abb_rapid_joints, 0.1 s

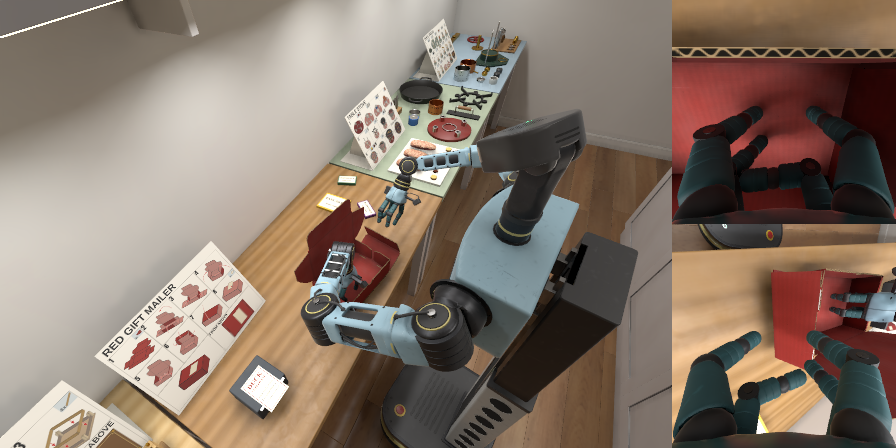R joints 54 65 -73 92 108 -61 -75, 463 -241 129, 2 56 -83, 2 83 56, 46, tips 18 -31 131, 19 31 131, -19 31 131, -19 15 113. L joints 63 18 -97 77 67 -70 -27, 451 43 19, 0 -1 -100, 3 100 -1, 44, tips 20 30 132, 19 -30 133, -19 -26 132, -19 -27 85. Torso joints 768. Base. Camera 22 534 1059, 46 -51 -73, -78 -62 -7
T_ROB_R: MoveAbsJ [53.5,64.6,-72.7,91.8,108.4,-61.4,-74.9], vmax, fine, tool0;
T_ROB_R: g_MoveTo 46.4;
T_ROB_R: Set_thumb [18.4,-31.2,131.2];
T_ROB_R: Set_index [18.6,31.3,131.4];
T_ROB_R: Set_middle [-18.6,31.3,131.1];
T_ROB_R: Set_ring [-18.6,15.3,113.4];
T_ROB_L: MoveAbsJ [62.9,17.6,-96.9,76.9,67.5,-69.8,-27.1], vmax, fine, tool0;
T_ROB_L: g_MoveTo 44.2;
T_ROB_L: Set_thumb [19.7,30.4,131.7];
T_ROB_L: Set_index [18.6,-30.0,132.6];
T_ROB_L: Set_middle [-18.6,-26.5,132.4];
T_ROB_L: Set_ring [-18.6,-27.4,84.8];
Set_torso [767.7];
Set_base [0.0,0.0,0.0];

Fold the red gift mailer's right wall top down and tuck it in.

T_ROB_R: MoveAbsJ [48.2,61.1,-72.5,82.3,120.5,-58.6,-89.3], vmax, fine, tool0;
T_ROB_R: g_MoveTo 46.6;
T_ROB_R: Set_thumb [18.4,-31.3,131.2];
T_ROB_R: Set_index [18.6,30.7,131.0];
T_ROB_R: Set_middle [-18.6,31.4,130.9];
T_ROB_R: Set_ring [-18.6,14.9,113.7];
T_ROB_L: MoveAbsJ [62.3,16.8,-97.5,74.9,66.9,-69.3,-27.4], vmax, fine, tool0;
T_ROB_L: g_MoveTo 29.3;
T_ROB_L: Set_thumb [19.3,28.1,131.8];
T_ROB_L: Set_index [18.6,-27.2,133.0];
T_ROB_L: Set_middle [-18.6,-22.6,132.8];
T_ROB_L: Set_ring [-18.6,-27.6,84.4];
Set_torso [766.5];
Set_base [0.0,0.1,0.0];
